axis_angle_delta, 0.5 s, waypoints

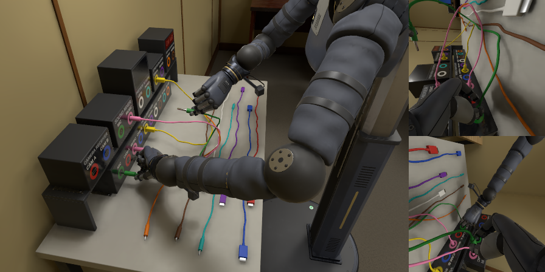R 433 108 192, 78 0 -62, 0 100 0, 3, tips 15 33 125, 16 56 127, 6 45 64, -10 43 57, -22 41 52. L 571 256 48, 75 0 -66, 0 100 0, 0, tips 15 -35 124, 16 -55 126, 6 -44 74, -10 -40 66, -21 -39 59. Base. Camera 265 830 673, 15 -77 -61, -98 -19 0

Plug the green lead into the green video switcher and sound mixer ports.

right gripper: 0.0; thumb: 0.2 1.3 -0.3; index: 0.1 -1.1 -0.3; middle: 0.0 0.0 -0.1; ring: 0.0 0.0 0.0; little: 0.1 0.1 0.0
left position: 0.3 0.1 0.2; rotation: 0.72 -0.69 0.03 0.7; thumb: 0.2 -1.7 -0.6; index: 0.3 1.9 -0.7; middle: 0.0 0.0 -0.3; ring: 0.0 0.0 -0.3; little: 0.0 0.0 -0.3
base: 0.0 0.0 -0.1
